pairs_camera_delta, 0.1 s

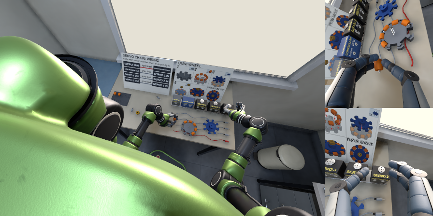R 476 -14 833, 24 -49 84, 95 -4 -30, 43, tips 0 -30 145, 12 29 147, -12 29 147. L 94 86 908, 71 3 70, -17 98 13, 9, tips 0 14 145, 12 -9 144, -12 -16 146. Base. Camera 939, 0 -44 -90

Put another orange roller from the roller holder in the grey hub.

R: position x=+0 y=+0 z=+0 thumb thumb_x=+0 thumb_y=+0 thumb_z=+0 index index_x=+0 index_y=+0 index_z=+0 middle middle_x=+0 middle_y=+0 middle_z=+0 | L: position x=+63 y=+54 z=-25 rotation rx=+0.5 ry=+4.1 rz=+11.9 grip=-9 thumb thumb_x=+0 thumb_y=-6 thumb_z=-2 index index_x=+0 index_y=+0 index_z=+0 middle middle_x=+0 middle_y=+10 middle_z=-4 | base forward=+0 left=+0 turn_left=+0.0
